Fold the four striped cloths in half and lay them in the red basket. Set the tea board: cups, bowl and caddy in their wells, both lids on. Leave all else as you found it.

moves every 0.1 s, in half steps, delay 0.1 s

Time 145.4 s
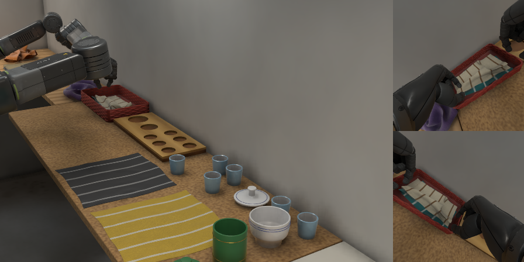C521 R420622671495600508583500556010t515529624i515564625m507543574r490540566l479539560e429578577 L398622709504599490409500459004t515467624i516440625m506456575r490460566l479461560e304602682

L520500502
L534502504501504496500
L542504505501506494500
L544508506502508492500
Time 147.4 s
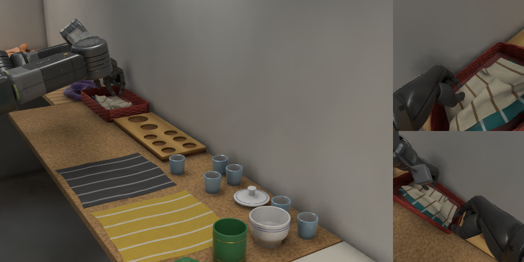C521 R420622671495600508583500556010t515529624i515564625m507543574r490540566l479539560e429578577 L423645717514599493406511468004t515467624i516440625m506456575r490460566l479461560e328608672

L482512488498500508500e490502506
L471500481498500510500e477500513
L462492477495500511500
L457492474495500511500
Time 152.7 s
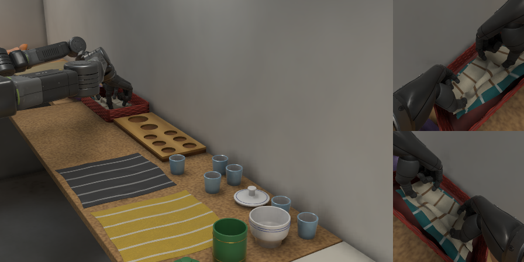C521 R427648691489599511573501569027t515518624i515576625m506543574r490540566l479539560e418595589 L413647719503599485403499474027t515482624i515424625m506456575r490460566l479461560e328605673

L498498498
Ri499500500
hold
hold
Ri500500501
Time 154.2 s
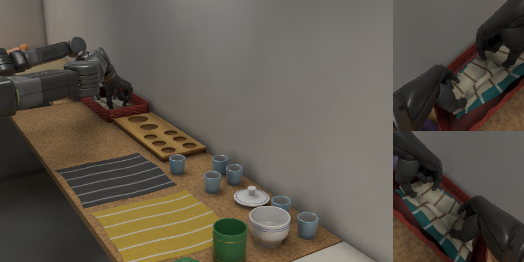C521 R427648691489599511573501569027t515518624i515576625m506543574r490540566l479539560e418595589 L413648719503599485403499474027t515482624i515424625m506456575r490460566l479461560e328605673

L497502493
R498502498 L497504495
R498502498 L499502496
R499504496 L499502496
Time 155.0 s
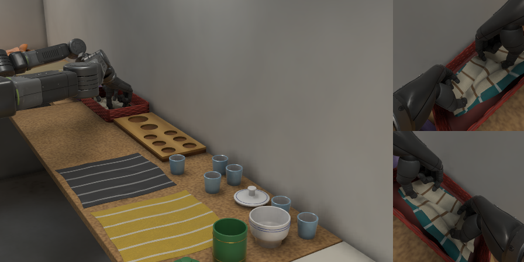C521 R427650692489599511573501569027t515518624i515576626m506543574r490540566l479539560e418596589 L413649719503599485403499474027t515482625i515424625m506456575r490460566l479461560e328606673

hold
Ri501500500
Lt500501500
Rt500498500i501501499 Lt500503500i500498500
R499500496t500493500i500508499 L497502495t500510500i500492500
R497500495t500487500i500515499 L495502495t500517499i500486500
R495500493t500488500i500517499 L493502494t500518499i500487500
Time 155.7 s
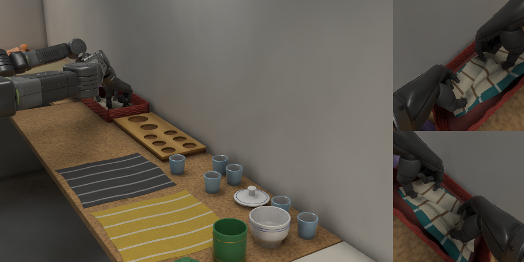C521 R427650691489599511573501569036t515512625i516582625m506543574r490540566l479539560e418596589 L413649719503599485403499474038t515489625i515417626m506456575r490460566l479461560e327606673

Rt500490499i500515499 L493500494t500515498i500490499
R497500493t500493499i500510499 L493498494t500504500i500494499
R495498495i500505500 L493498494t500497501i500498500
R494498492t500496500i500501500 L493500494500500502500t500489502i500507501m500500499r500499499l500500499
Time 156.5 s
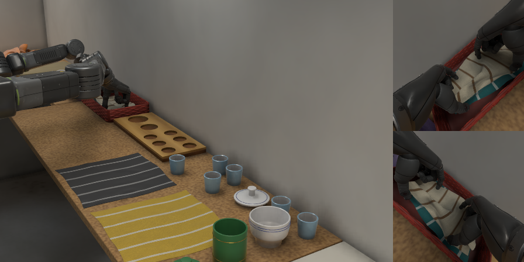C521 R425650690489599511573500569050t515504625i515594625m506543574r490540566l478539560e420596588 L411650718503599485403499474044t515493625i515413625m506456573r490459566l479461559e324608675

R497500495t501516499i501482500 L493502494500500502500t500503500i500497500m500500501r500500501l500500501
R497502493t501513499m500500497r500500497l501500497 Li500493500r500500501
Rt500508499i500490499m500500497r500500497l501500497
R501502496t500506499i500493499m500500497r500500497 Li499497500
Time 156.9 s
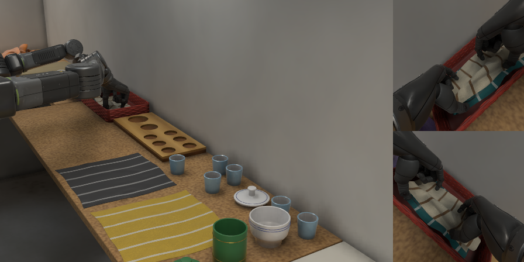C521 R425650690489599512573500569026t516520624i516579625m507543570r490540562l479539556e420596588 L410650718503599484403499474048t515496625i516410625m506456574r490460566l479461560e323609675

Rt500503500i500495500m500500497r500500497l500500498
Rt500501500m500500497r500501498l500501499 Li499498500
Ri499498500m500501499
Rm500500501r499501501l500500501 Li499499500
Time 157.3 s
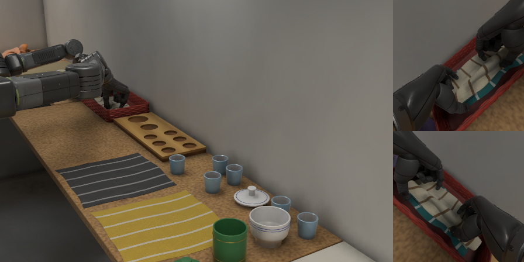C521 R425650690489599512573500569023t516522624i515576625m507544567r490541560l479540554e420596588 L410650718503599484403499474049t515496625i515409626m506456574r490460566l479461560e323609675

Ri499499500m500500503r499500502l500500502
R499496496t500499501m500500503r500500503l500500502 L498494498i499500500
R501484496t499499501m500500503l500500502 L498484498
R501468496i500499500m500500503r500500502l500499502 L500470498i499501500
R500450498i500499500 L501452496
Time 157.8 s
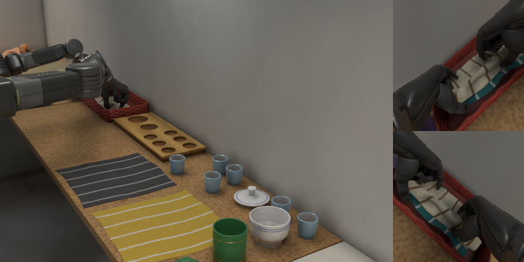C521 R425649690489599511573501569023t515521624i515575625m507544571r490541563l478540557e420595587 L410649718502599484403498474049t515496625i515409626m506456574r490460566l479461560e323608675

R499440494498502500500t500501500r500500502 L499440494502498500500i500501500
R500438490498504500500t500494500i500504500m500500503r500500502l500500502 L495436493502496500500
R502440484498508500500t500488500i500510500r500500502 L492442492502492500500i501501500
R503444476498512498500t500483500i500514500 L490444490504490499500
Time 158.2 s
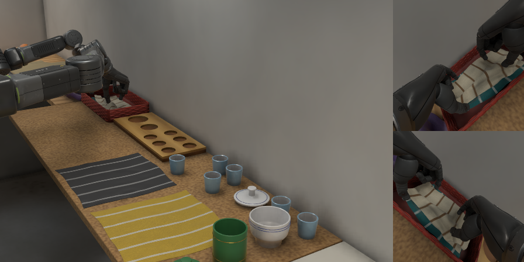C521 R425638689489599511574501567027t515518625i515577625m507543574r490541565l478539559e421589587 L410638717502599485404498472048t515496625i514410626m506456574r490460566l479461560e321603677

R500448471498512498500t500488500l501500501 L487448485504488499500
R497454467498510498500 L484452482502490498500
R492458463498508500500 L480456481502492500500
R488460460496508499500 L476460478502492500500
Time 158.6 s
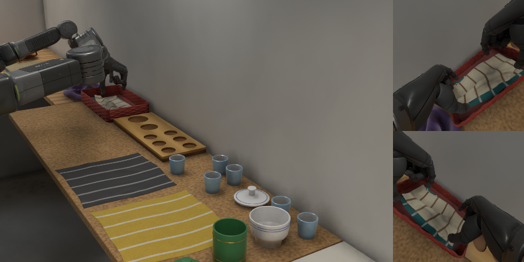C521 R425628683492599510579500561048t515504625i515589625m506544575r490541566l479539560e424583584 L407627715504599488406500465048t515496625i515411626m506456574r490460566l479461560e315602679

R485462456496508499500 L472464477504492501500e466490513
R479466448496506499500 L467468474502492502500
R478474450498506498500 L467472474502494502500
R481480457498504500500 L470478477
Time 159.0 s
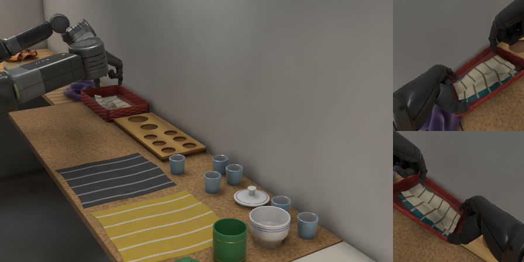C521 R422622675493599509582501558048t515504625i515590625m506544575r490541566l479539560e428578579 L401622711504599490408499460048t515496625i515411626m506456574r490460566l479461560e308601682

R488488471498502500500 L481488485502498500500
L492494492
hold
hold
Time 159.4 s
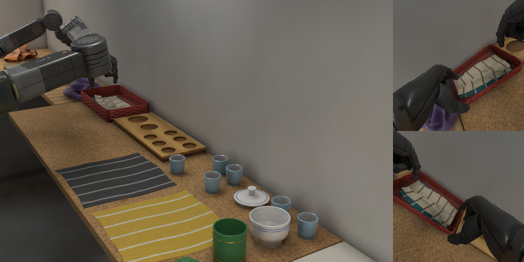C521 R420620670494599508583501556048t515504625i515590625m506544575r490541566l479539560e429577577 L398620709504600491409500459048t515496625i515411626m506456574r490460566l479461560e305601682

hold
hold
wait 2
L500498500
hold
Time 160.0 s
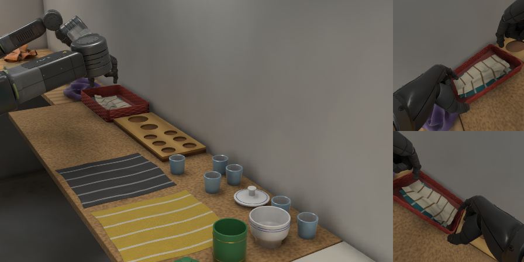C521 R420620670493599508583501556048t515504625i515590625m506544575r490541566l479539560e429577577 L398620709504599491409499459048t515496625i515411626m506456574r490460566l479461560e305601682

L500496498
L501496496
hold
Lt500499500i500502500
L506502499t500493500i500508500
L514508501t500490500i500511500
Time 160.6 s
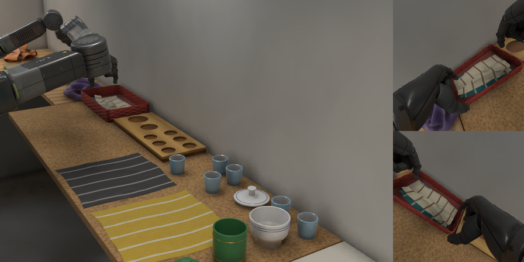C521 R420620670493599508583501556048t515504625i515590625m506544575r490541566l479539560e429577577 L398620709504599491409500459047t515496625i515412626m506456574r490460566l479461560e306601682

L524514503t500490500i500511500
L529520507500500502500t500491500i500512500
L533522507t500491500i500512500
L533524507t500491500i500513500
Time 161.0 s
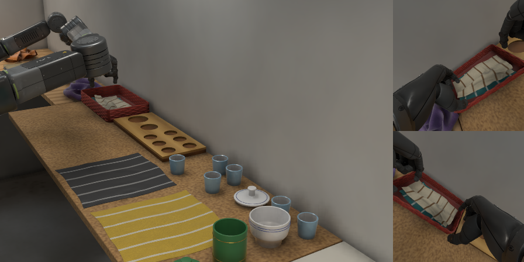C521 R420620670493599508583501556048t515504625i515590625m506544575r490541566l479539560e429577577 L404624711503599490409498459024t515482625i515429626m506456574r490460566l479461560e311602681

L531524507t500490500i499506500
L531526507500500500500t500489500i500506500
L529526509t501496499i501506499l500500499
L529526509t501489496i502515495m500500498r500500498l500500498
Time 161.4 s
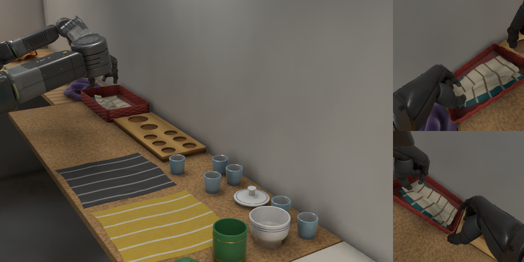C521 R420620670494599508583501556048t515504625i515590625m506544575r490541566l479539560e429577577 L410630713503599490409498459008t515471625i516439626m506456574r490460566l479461560e318602678

L531526509500500500500t500497500i500500499m500500501r499500500l500501500
L531526509500500502500t500494499i500504499m500500499r500500499l501500500
L532528511t501489497i501508497m500500497r500499498l500499498
L530528511t499502501i499495502m500500501r500500501l500500501
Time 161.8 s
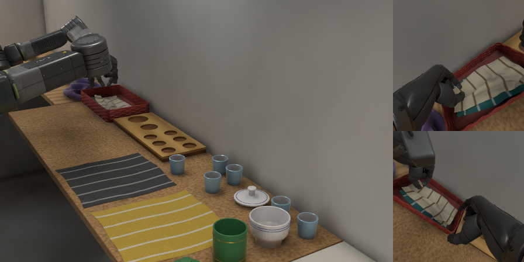C521 R420620670494599508583501556048t515504625i515590625m506544575r490541566l479539560e429577577 L416635716502599489409497459000t516462622i517448623m506456572r490460564l479461558e327601674

L523532507500500502500t499505502m500500502l500500501
L516532504t499506502m500500502
L508536502
L502536498i500499500
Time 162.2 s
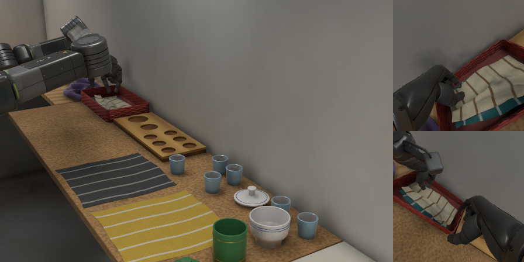C521 R420620670493599508583501556048t515504625i515590625m506544575r490541566l479539560e429577577 L420642717500599488409496459004t515467624i515439626m506456574r490460566l479461559e334600670

L498532498
L497524497
L497512495
hold
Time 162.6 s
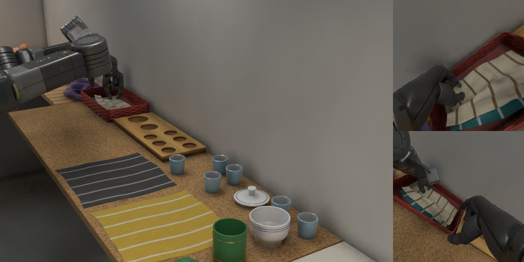C521 R420620670493599508583501556048t515504625i515590625m506544575r490541566l479539560e429577577 L420648717501599488409496459005t515467624i516439626m506456574r490460566l479461559e334603669

hold
hold
hold
hold
L497498497
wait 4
L497498495
L497500495
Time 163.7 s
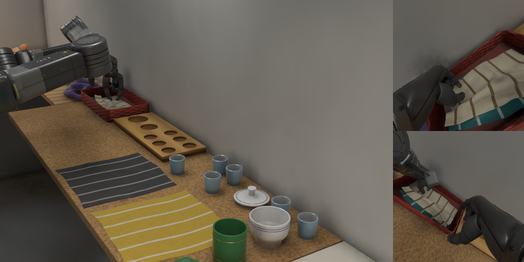C521 R420620670493599508583501556048t515504625i515590625m506544575r490541566l479539560e429577577 L420648717501599488409496459005t515467624i516439626m506456574r490460566l479461559e334604669

L497502495
hold
L499500496
L497500495
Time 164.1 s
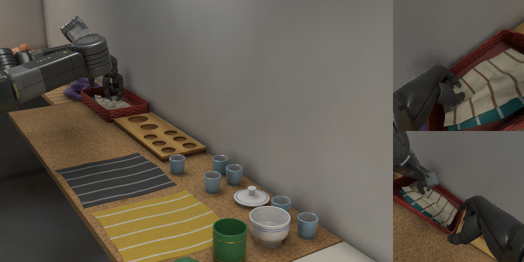C521 R420620670493599508583501556048t515504625i515590625m506544575r490541566l479539560e429577577 L420649717501599488409496459005t515467624i516439625m506456574r490460566l479461559e333604669

L497500495
hold
hold
hold
Lt500506500i499494500
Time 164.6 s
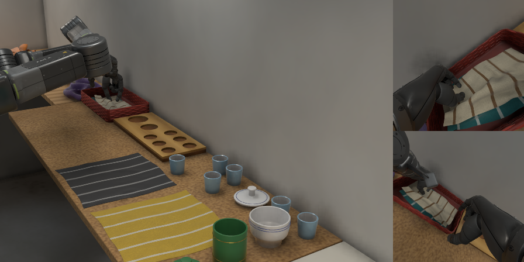C521 R420620670493599508583501556048t515504625i515590625m506544575r490541566l479539560e429577577 L420649717501599489409496459005t515468624i516439625m506456574r490460566l479461559e333604670

L495500495t500511500i499486499
L493500494t500516500i499479499
L491500494t500517500i500474498
L491500494t500518500i500471498
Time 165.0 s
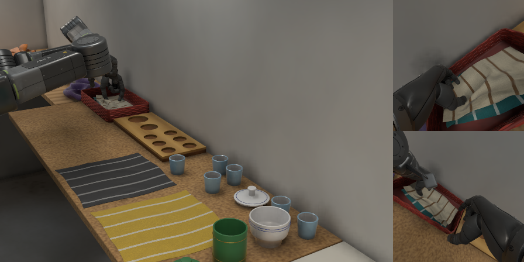C521 R420620670493599508583501556048t515504625i515590625m506544575r490541566l479539560e429577577 L419649717501599489409496459031t515483624i515419624m506456574r490460566l479461559e332606670

L491500494t500514500i501476497
L491500494t500512500i501483498
L493498494t501505500i501492499
L493498494t500501500i500499501
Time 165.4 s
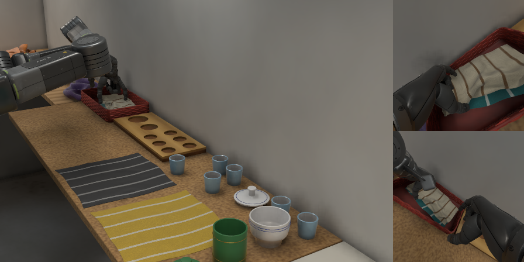C521 R420620670493599508583501556048t515504625i515590625m506544575r490541566l479539560e429577577 L418650716501599489409496459058t515498625i516395622m506456574r490460566l479461559e329607672

L493498494t500499500i500503501
L491500494i500507502
L491500494502500500500i499509502
L491500494i499510502
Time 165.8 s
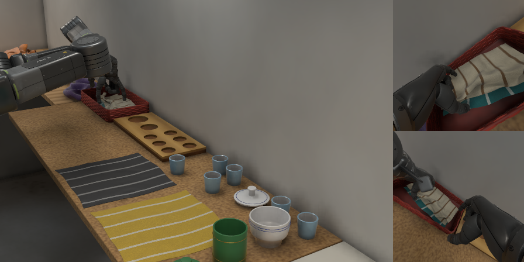C521 R420620670493599508583501556048t515504625i515590625m506544575r490541566l479539560e429577577 L417650716501599490409497459054t515497625i515401624m506456574r490460566l479461559e327608673

L491500494i499510502
L491502494i500509502
L491502494i500508501
L491502494
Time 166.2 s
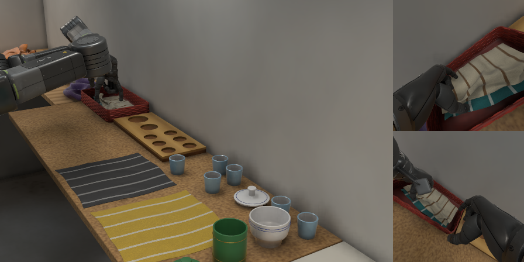C521 R420620670493599508583501556048t515504625i515590625m506544575r490541566l479539560e429577577 L415649715502599490409497459050t515497625i515408625m506456574r490460566l479461559e324610674

L491502496i501507500
L491504496
L491502494
L491502494i500503501
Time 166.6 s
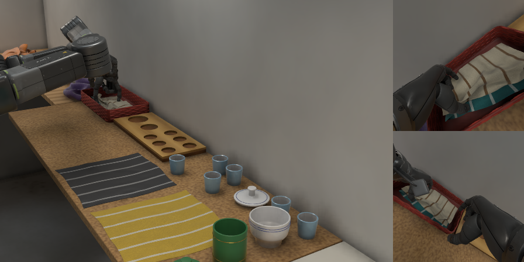C521 R420620670493599508583501556048t515504625i515590625m506544575r490541566l479539560e429577577 L414649715502599490409497459049t515497625i515411625m506456574r490460566l479461559e323610674

L491502494i500502501
L491502496
hold
Li500502500
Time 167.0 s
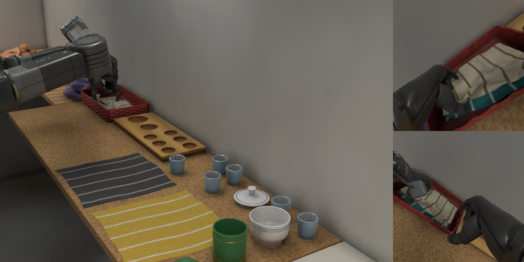C521 R420620670493599508583501556048t515504625i515590625m506544575r490541566l479539560e429577577 L413649714502599490409497459049t515497624i515410626m506456574r490460566l479461559e321611675

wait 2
L498488498500500500500
L498476498
L498456498i500501500
L499442496i500498500
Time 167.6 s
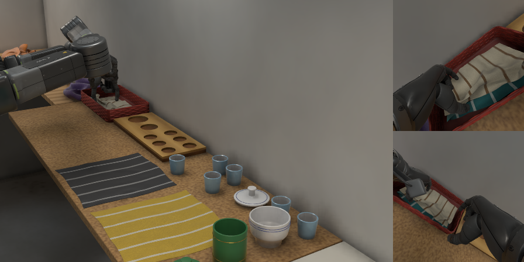C521 R420620671493599508583501556048t515504625i515590625m506544575r490541566l479539560e429577577 L413647715502599490409497459048t515497624i515412626m506456574r490460566l479461559e321609675

L495434495
L491434494
L485436495500500498500
L477438493501500496500
